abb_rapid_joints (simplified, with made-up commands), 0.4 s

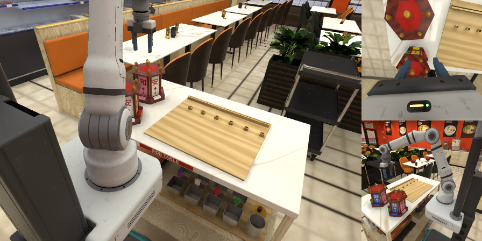R joints -26 20 93 0 68 17, 533 233 1213, 1 0 -100, 17 -99 0, 60. Torso joints 606. Base. Camera -255 -366 1528, 73 36 -58, 48 -88 6
MoveAbsJ [-26.3,19.5,92.7,-0.2,67.5,16.6], v10, fine, tool0;
g_MoveTo 60.1;
Set_torso [606.4];
Set_base [0.0,0.0,0.0];

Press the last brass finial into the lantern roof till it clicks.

Stop;
